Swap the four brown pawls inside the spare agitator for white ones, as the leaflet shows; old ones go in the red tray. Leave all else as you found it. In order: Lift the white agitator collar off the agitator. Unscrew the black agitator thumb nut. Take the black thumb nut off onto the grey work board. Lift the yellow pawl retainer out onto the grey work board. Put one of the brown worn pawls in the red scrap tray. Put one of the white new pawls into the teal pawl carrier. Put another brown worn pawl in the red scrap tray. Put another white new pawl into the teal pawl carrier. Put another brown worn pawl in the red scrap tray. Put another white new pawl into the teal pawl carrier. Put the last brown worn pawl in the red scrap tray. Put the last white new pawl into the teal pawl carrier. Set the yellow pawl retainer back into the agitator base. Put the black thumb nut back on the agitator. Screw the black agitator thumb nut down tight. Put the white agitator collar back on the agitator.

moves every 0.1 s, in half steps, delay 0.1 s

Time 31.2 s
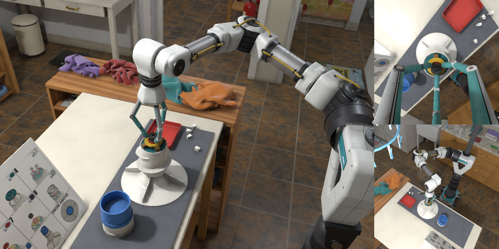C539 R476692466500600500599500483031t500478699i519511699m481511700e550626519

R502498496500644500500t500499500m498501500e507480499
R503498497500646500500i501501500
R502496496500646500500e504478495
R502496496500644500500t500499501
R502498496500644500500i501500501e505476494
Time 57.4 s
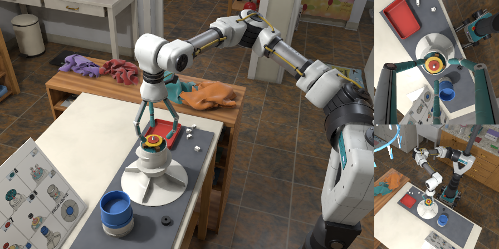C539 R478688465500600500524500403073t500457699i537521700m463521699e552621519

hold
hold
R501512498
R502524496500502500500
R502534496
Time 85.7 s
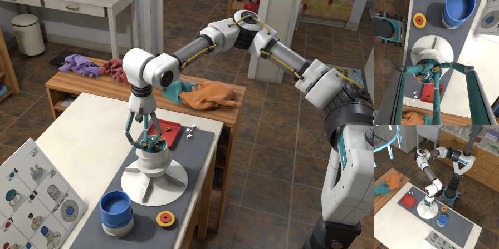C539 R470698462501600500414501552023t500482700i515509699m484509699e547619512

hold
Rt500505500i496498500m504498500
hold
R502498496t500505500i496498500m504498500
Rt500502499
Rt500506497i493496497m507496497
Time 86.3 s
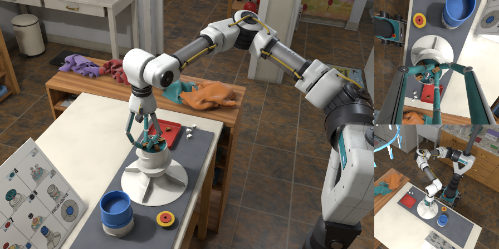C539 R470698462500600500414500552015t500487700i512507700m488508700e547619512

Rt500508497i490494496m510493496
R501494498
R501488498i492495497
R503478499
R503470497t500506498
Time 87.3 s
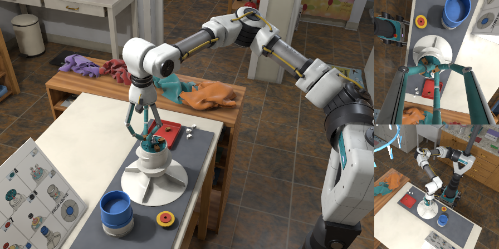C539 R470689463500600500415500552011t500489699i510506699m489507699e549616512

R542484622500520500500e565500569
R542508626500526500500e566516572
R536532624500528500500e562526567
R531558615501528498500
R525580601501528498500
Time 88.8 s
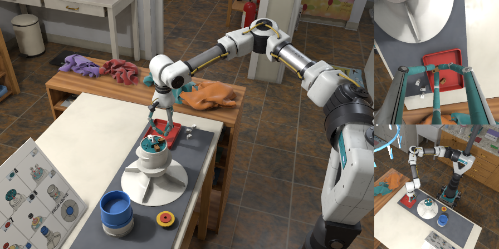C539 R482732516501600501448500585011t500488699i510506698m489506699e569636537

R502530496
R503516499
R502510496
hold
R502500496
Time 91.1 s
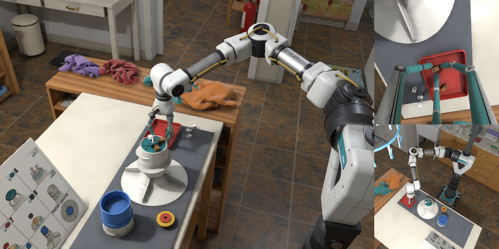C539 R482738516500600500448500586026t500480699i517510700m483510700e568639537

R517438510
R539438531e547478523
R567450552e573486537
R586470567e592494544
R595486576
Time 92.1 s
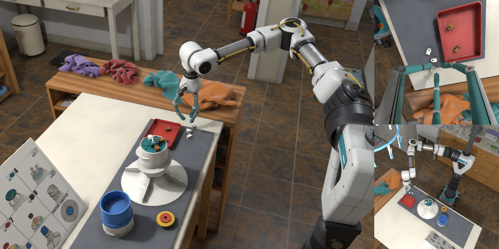C539 R508728537499600500448500585026t500480699i517510700m483510700e597638549

R522532514
hold
R503508499
hold
R502498496
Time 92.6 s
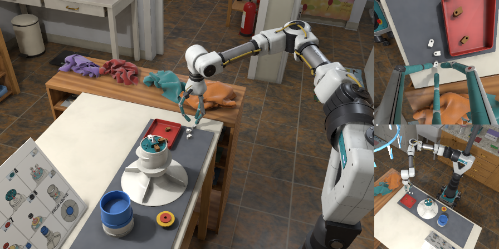C539 R512733541500600500448500586026t500480699i517510700m483510700e602641551

hold
R502498496500502500500
R503502497500514500500
R503510497500526500500e496496498
R504514495500536500500e500498500
R504518495500540500500
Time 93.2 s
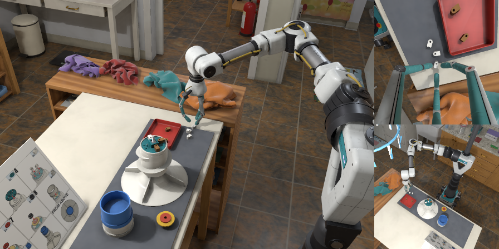C539 R512734541500600500456500590026t500480699i517510700m483510700e602642551

R504522495500532500500
R503526497500522500500
R503526497
R501520498
R501512498
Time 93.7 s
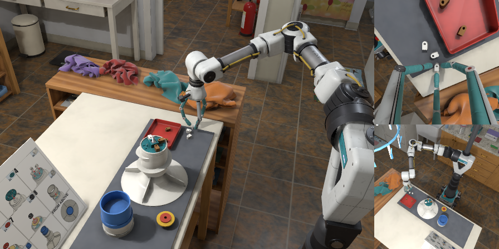C539 R513740540500600500473500596026t500480699i517510700m483510700e601642551

hold
hold
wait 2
Rt500504500i496497500m504498500
hold
Rt500504500i495497500m504497500
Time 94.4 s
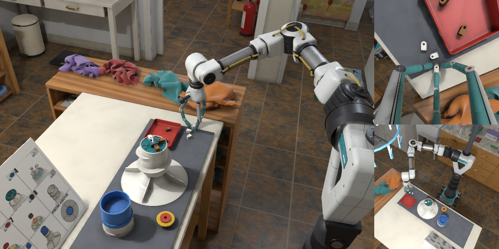C539 R513741540500600500473500596024t500482699i516509700m484509700e601643551

Rt500504500i495498500m504497500
Rt500504500m504498500
Rt500501500i498498499m503499499
Rt500505498i493494497m508496497
Rt500509496i487491494m512493495
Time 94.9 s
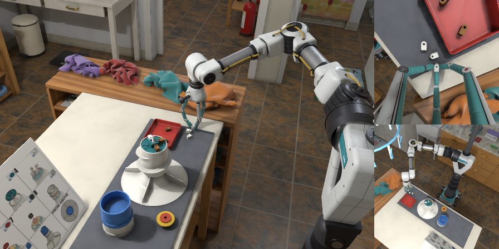C539 R513741540500600500473500596013t500486700i511507700m489506700e601643551

R502492496i487493495m510494496
R502482496i488493495
R502464496
R503446499t500507498i489492495
R498422490502476501500
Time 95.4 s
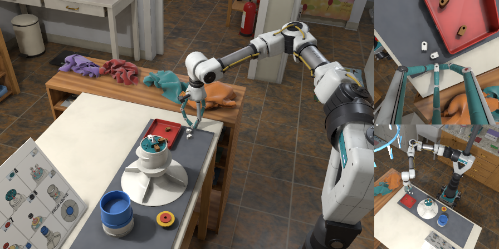C539 R513739540500600500473500596010t500488698i510506699m491505699e601642551

R491398476500436500500e503472497
R479388453500400500500e484464493
R469390429500380500500e466456487
R458400409501370498500t500509497i488490494m511494495
R454408398501368498500t500511496i486489493m513493494
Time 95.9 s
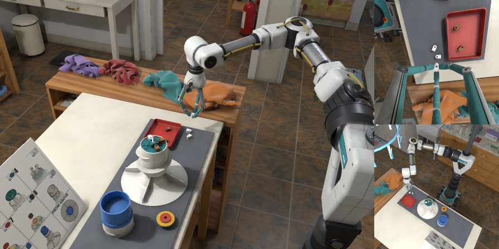C539 R510720535499600500433500574010t500487699i510506699m491505699e601637550

R450412392501368498500t500512496i484488493m514493494
R451414390500368500500e429458468
R451416390500368500500e427454463
R451416390498366499500
R449418389498366499500
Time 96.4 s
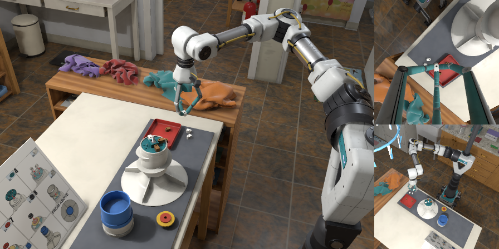C539 R499702513500600500401500489010t500487698i510505699m492505698e586627544

R447420388498366499500
R444430387500368500500e416470442
R437444382500368500500e413472435
R432462377500380500500
R427478375499402502500
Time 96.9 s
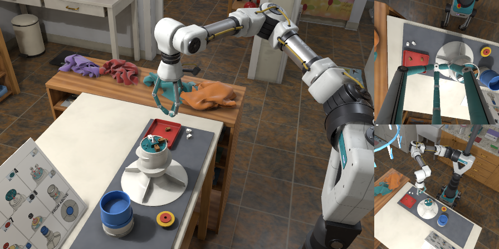C539 R488687490500600500452500412010t500487698i510505699m492505698e569620533

R425494379499434502500
R426504381499464502500t500510497i487489494m510494496e413504415
R439520402t500508498i489490495m507496498e430506427
R461536432
R481544465
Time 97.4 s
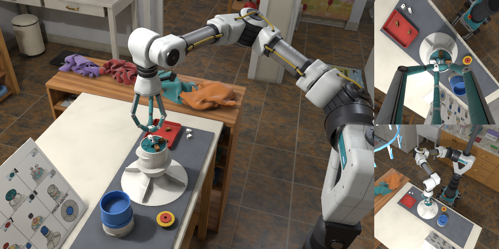C539 R472686466501600500498500400010t500487699i510505699m491505699e550619515

R493538486i489491495
R500524496
R502512496
hold
hold
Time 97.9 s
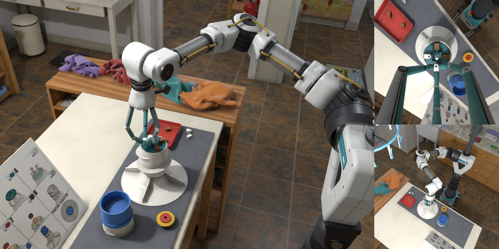C539 R469693462500600499498499400010t500487699i510505699m491505699e546622513

hold
Rt501509497m506495497
R501502498500508500500
R501506498500512500500
R501510498500512500500
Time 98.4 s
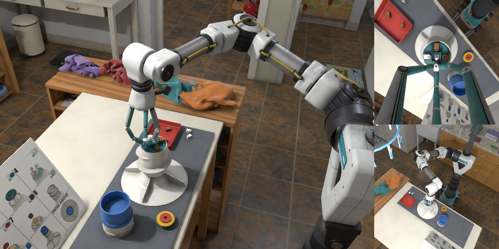C539 R469694462500600499496499400010t500487699i510505699m491504699e546622513

R501512498
R501512498
R502512496
R502512496
R502512496i489490495m506497498
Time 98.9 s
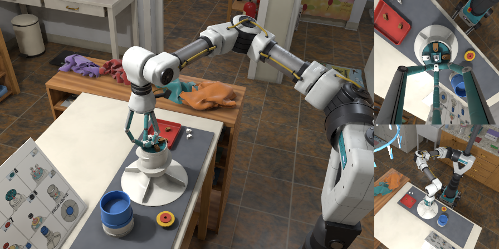C539 R469697462500600499492499400010t500487699i510505699m491504699e546623513

hold
R501504498
hold
hold
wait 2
R503488497t501510496i488490494m505496498
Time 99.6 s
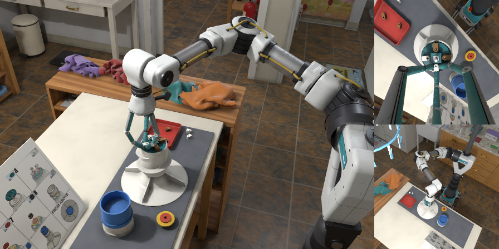C539 R469698462500600499492499400010t500487699i510505699m491505699e546624513

R503480497
R502472496
R502472496503500499500
R502480496
hold
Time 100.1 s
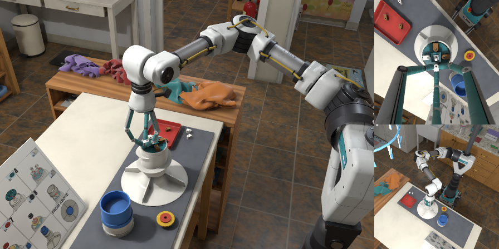C539 R469695462500600499492499400010t500487698i510505699m491505699e546623513

hold
hold
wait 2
R501502498500504500500e504498502
R501506498500508500500
R501510498
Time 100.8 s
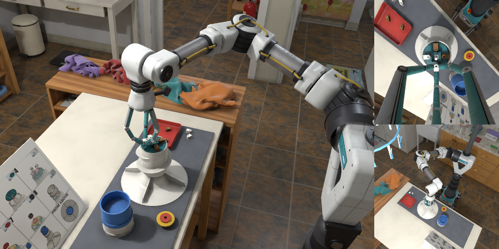C539 R469694462500600500491500400010t500487698i510505699m491505699e546622512

R503510499
R503512499
R503510497
R502512496
R501494498
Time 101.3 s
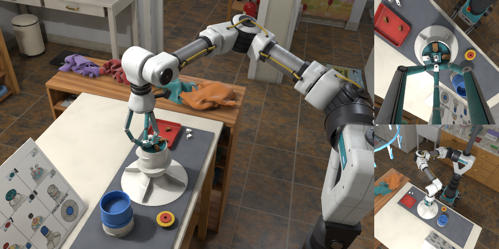C539 R469696462501600500488500401010t500487698i510505699m490505699e546623512

R501490498
hold
hold
hold
hold
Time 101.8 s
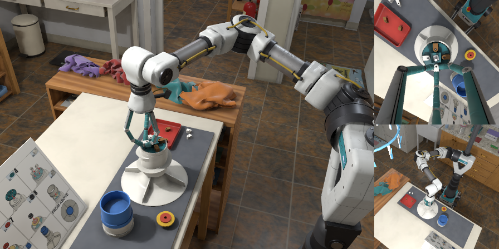C539 R469696462501600500488500401010t500487698i510505699m490505699e546623512

R503488497
R503480497
R503480497
hold
hold
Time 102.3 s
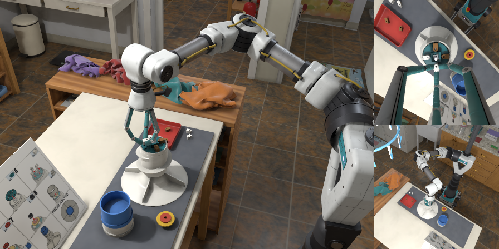C539 R469694462501600500488500401010t500487698i510505699m490505699e546622512

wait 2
R501502498
R501506498
R501510498
R501510498
R502512496
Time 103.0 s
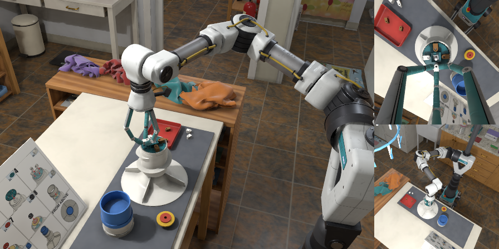C539 R469695462501600500488500401010t500487698i510505699m490505699e546622512

R502512496
R502512496
R501510498
R503506499
hold
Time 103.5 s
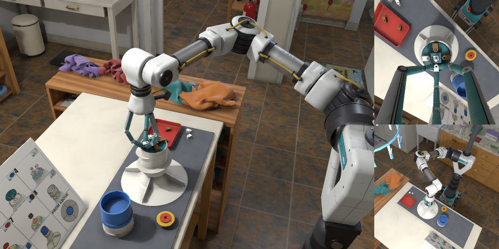C539 R469698462501600500488500401010t500487698i510505699m490505699e546624513

hold
hold
R502490496t501511497i487486493m509495497
R502480496t501512496i485485492m511494496
R502474496t501511497i487486493m508495497
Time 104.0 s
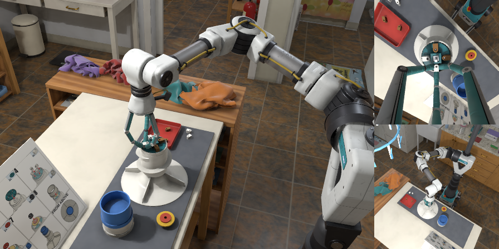C539 R469698462501600500488500401010t500487698i510505699m490505699e546624513

R503472497t501509498i489489495m505497498
R503480497
Rt501510497
R501494498t501510496
hold
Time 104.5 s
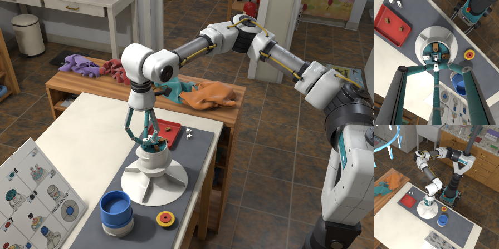C539 R469694462501600500488500401011t500487699i510505699m491505699e546623512

hold
hold
R502500496499498502500
R501504494500496500500
R502508495500494500500
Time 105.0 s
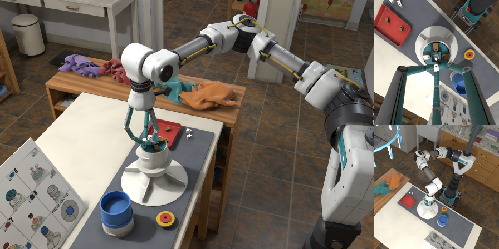C539 R469694462500600500489500401010t500487698i510505699m491505699e546623512

R502510496e495500496
R502510496e498502499
R502510496
R502512496
R501512498
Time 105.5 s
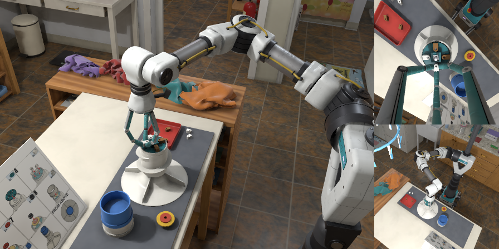C539 R469696462501600500491500400010t500487698i510505699m491505699e546623512

R503510499
hold
hold
R502498496
hold
hold
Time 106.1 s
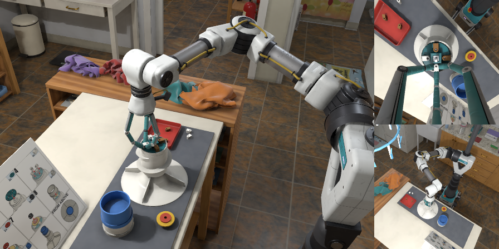C539 R469698462500600500491500400010t500487698i510505699m491505699e546624513

R502488496
R502480496
R502472496
R503472497t501509497i488489494m504496498
R503480499
hold
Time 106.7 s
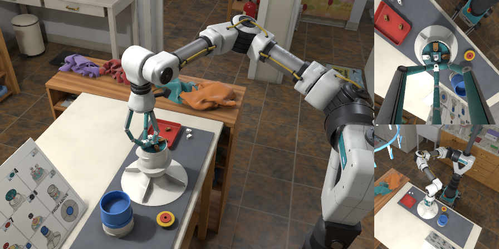C539 R469695461500600500491500400011t500487698i510505699m491505699e546623512

hold
hold
R502498496501502503500
R501502498502506501500
R501506498500510500500
